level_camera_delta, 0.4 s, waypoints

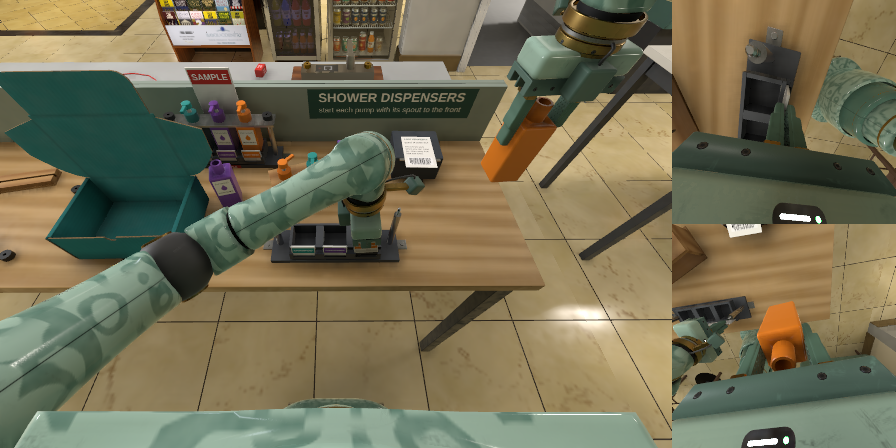R 274 258 340, 0 100 1, 100 0 8, 47. L 59 476 292, 11 99 0, 0 0 -100, 3. Base. Head 0 55. Camera 1352, 0 82 57, 100 0 0

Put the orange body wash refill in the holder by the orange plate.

R500499500500500500490 L504513500500500511497 B500500500
